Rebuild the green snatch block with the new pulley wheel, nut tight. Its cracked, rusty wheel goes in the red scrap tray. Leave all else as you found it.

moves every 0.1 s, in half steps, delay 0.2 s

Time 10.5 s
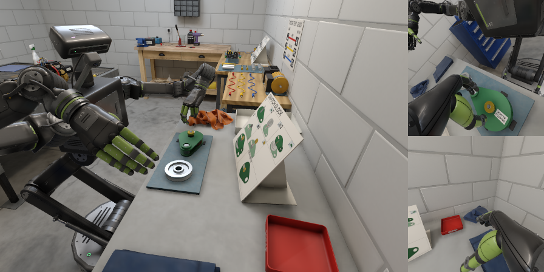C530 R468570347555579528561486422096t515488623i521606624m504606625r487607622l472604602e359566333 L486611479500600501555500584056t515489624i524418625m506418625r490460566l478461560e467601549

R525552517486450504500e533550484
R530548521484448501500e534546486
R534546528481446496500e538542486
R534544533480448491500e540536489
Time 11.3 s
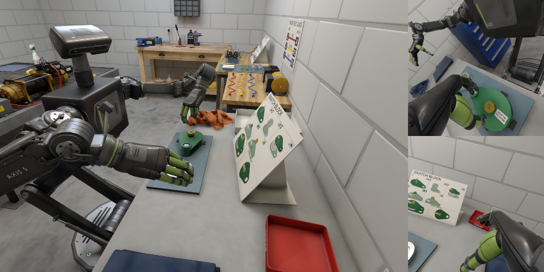C530 R480592356529587539596473490096t515488623i521606624m504606625r487607622l472604602e373586327 L486611479500600501555500584056t515489624i524418625m506418625r490460566l478461560e467601549

R537518541478460480500e544512499
R533518538479464482500e540506501
R530514538481468481500e536504501
R527512535484472482500e534504502
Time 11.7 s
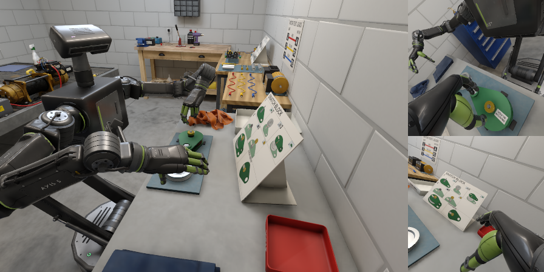C530 R489598364529589534589462524096t515488623i521606624m504606625r487607622l472604602e384590327 L486611479500600501555500584056t515489624i524418625m506418625r490460566l478461560e467600549

R523510530485478483500e530500503
R519506523487482487500e525498503
R516504518489486490500e520496502
R511504514490490492500e515498502
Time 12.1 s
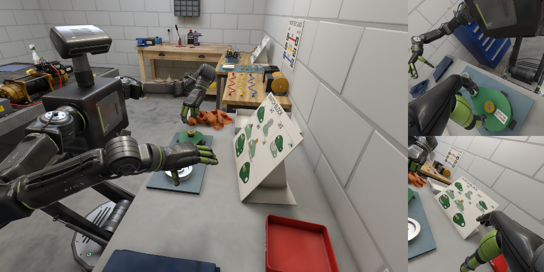C530 R495601370534589529577456545096t515488623i521606624m504606625r487607622l472604602e391591327 L486611479500600501555500584056t515489624i524418625m506418625r490460566l478461560e467601549

R506500513494492494500e510496501
Re506498501
R499496503
hold
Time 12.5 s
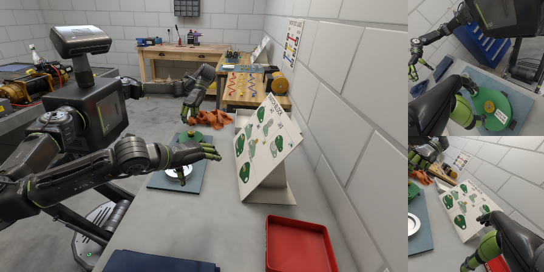C530 R497602373536589527572455553096t515488623i521606624m504606625r487607622l472604602e395590328 L486611479500600501555500584056t515489624i524418625m506418625r490460566l478461560e467601549

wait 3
R497496502
hold
R498496504
hold
hold
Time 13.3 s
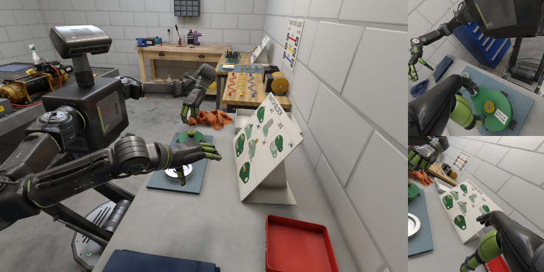C530 R497602373536589527572455553096t515488623i521606624m504606625r487607622l472604602e395590328 L486611479500600501555500584056t515489624i524418625m506418625r490460566l478461560e467601549

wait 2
Ri501500500r500492501l500499501
Ri502500500m501500500r500462496l502480507
Rm502500500r502438471l505448498
Ri502500500m502500500r502448450l507439471
Rr503476452l505461452
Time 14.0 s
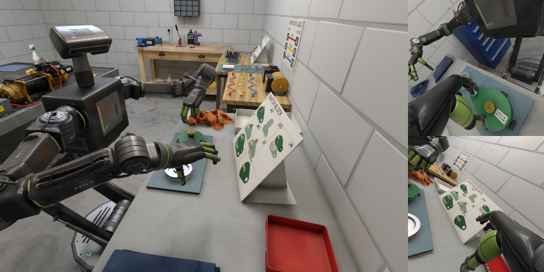C530 R497602373536589527572455553096t515488623i523605624m505606625r487578621l473590608e395590328 L486611479500600501555500584056t515489624i524418625m506418625r490460566l478461560e467601549

Rl502488465
Rl500501484
hold
Rl500501497 L498502501500508500500t500495500i500502500m500502500
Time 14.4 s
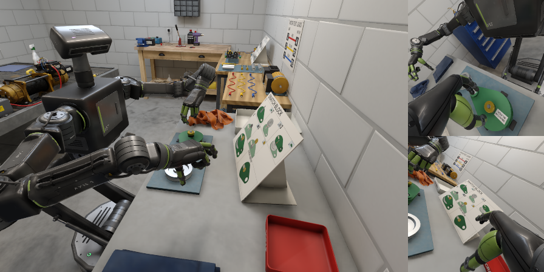C530 R497602373536589527572455553096t515488623i524605624m506606625r490540567l479538564e395590328 L486611479500600501555500584056t515489624i524418625m506418625r490460566l478461560e467601549

L498508501500522500500t501477497i499511499m500510498r500500498l500499498e505492492
L498512501500532500500t500494500i500503500m500503500r499500500l501500500e508478490
L499514503500536500500t502478495i499513498m500512498r500500498l501500499e507470493
L498514501500538500500t500509501i501498500m500498501r500500501l500500501e508468490
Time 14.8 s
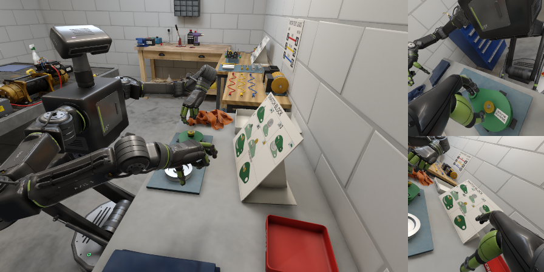C530 R497602373536589527572455553096t515488623i524605624m506606625r490540566l478539560e395590328 L486613479500600501563500577036t515476623i523424625m506424624r490460565l478461559e468600548

L498514501500538500500e507472489
L499514503500538500500t499514502l500500501e508472486
L499514503498538501500e508466486
L498514501498538501500e508468483
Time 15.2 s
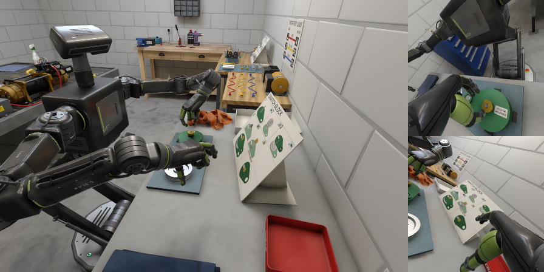C530 R497602373536589527572455553096t515488623i524605624m506606625r490540566l478539560e395590328 L486616478500600501583500556042t516481624i524424625m506423625r490460566l478461559e470594546

Re502498499 L498514501499538498500e509468480
L498514501499538498500e506466480
L498514501500538500500e505470478
L499514503500538500500e507480474
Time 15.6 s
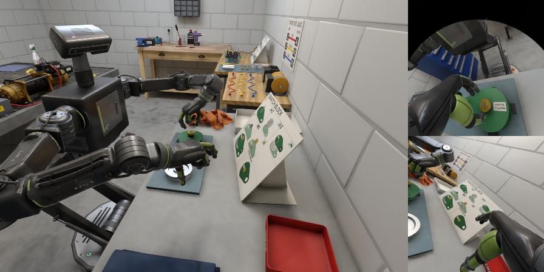C530 R497602373536589527572455553096t515488623i524605624m506606625r490540566l478539560e395590328 L486620478500600500595500530046t515484624i524423625m506423625r490460566l479461560e471587542

L499514503500538500500e506476475
L499516503500536500500e504472476
L498514501500536500500e505472471
L498512501500538500500e502468473
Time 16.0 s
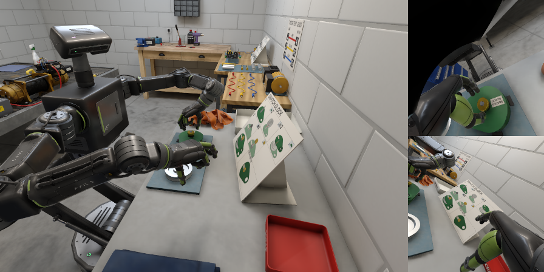C530 R497602373536589527572455553096t515488623i524605624m506606625r490540566l478539560e395590328 L487623478500600500600500502046t515484624i524423625m506423625r490460566l479461560e473581537

L498514501500538500500e501464471
L498514501500538500500e499466472
L498512501499538498500e500476474
L499512503499538498500e500480474
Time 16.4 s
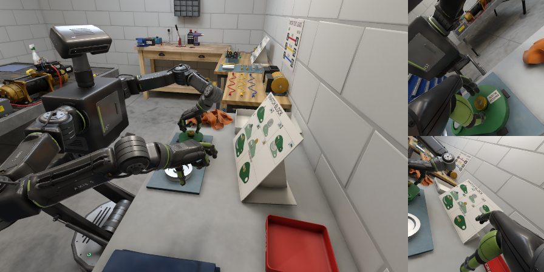C530 R497602373536589527572455553096t515488623i524605624m506606625r490540566l478539560e395590328 L487627478500600500597500474046t515484624i524423625m506423625r490460566l479461560e473574531

L499512503500536500500e500484477
L498512501500528500500e501494483
L497514502500516500500
L498514504500506500500
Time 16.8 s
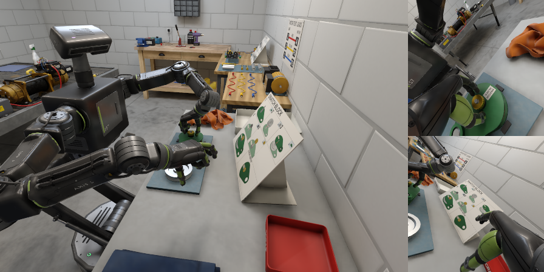C530 R497602373536589527572455553096t515488623i524605624m506606625r490540566l478539560e395590328 L487630478500600500586500449046t515484624i524423625m506423625r490460566l479461560e473569526

hold
L499504503500500500500
hold
hold
L498496501t500499500i500501500m501501500
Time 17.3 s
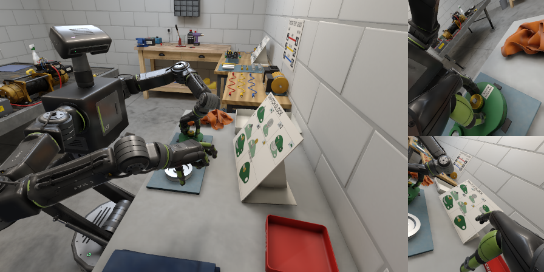C530 R497602373536589527572455553096t515488623i524605624m506606625r490540566l478539560e395590328 L487631478500600500583500445045t515484624i524423625m506423625r490460566l479461560e473570525

L498488501i500499500m501499500
L498486501t501490499i499504500m500503500r500500499l500500499
L499488503t501482497i499508500m499508499r500500497l501500497
L498492504t500501500i500501500m500502500r500500501l501500500
Lt499507501r500500501l500500501
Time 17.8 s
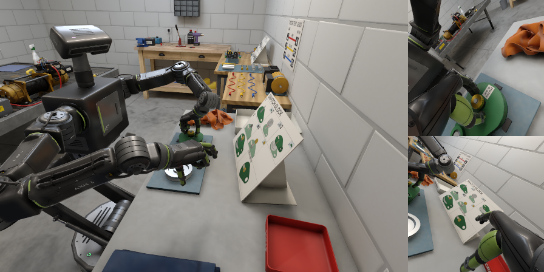C530 R497602373536589527572455553096t515488623i524605624m506606625r490540566l478539560e395590328 L487630478500600500583500445042t515481624i524424625m507423625r490460566l479461559e473569525

L497496502t499504501i500505500m500504501
Lt500502500i500511500m500511500
Li500511500m500511500
Lt501490499i500501500m500501499
